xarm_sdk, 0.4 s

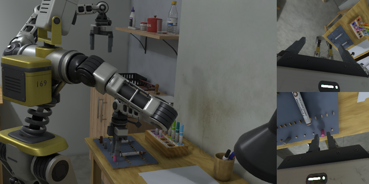R 232 -199 803, -7 4 -100, -54 -84 0, 26. L 487 129 1200, 0 0 -100, 0 -100 0, 110. Base. Camera -841 -1046 1400, 80 55 -23, 58 -81 6
right.set_servo_cartesian([232.1, -198.7, 803.4, 179.9, 4.9, -32.4])
right.set_gripper_position(203)
left.set_servo_cartesian([487.3, 128.9, 1199.9, 180.0, -0.1, 0.0])
left.set_gripper_position(850)
base.move(0.0, 0.0, 0.0)

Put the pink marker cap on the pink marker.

right.set_servo_cartesian([232.6, -198.6, 781.0, 179.9, 4.9, -32.3])
left.set_servo_cartesian([487.4, 128.8, 1199.8, 180.0, 0.0, 0.0])
